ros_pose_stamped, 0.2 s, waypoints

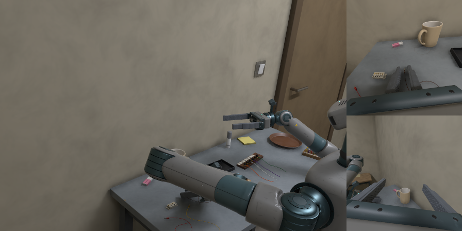R 655 -194 252, 53 84 -7, 83 -53 -14, 128. L 604 110 19, 82 16 -55, 19 -98 -1, 24. Camera -280 1054 913, 67 -63 -39, -67 -74 7
right_pose: {position: {x: 0.6552, y: -0.1937, z: 0.2521}, orientation: {x: -0.664, y: -0.308, z: -0.572, w: 0.371}}
right_gripper: {position: 0.1280}
left_pose: {position: {x: 0.6041, y: 0.1104, z: 0.0188}, orientation: {x: -0.876, y: -0.082, z: -0.473, w: 0.048}}
left_gripper: {position: 0.0244}

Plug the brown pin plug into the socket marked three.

right_pose: {position: {x: 0.6551, y: -0.1938, z: 0.2521}, orientation: {x: -0.663, y: -0.309, z: -0.572, w: 0.371}}
left_pose: {position: {x: 0.6041, y: 0.1107, z: 0.0150}, orientation: {x: -0.876, y: -0.082, z: -0.473, w: 0.047}}
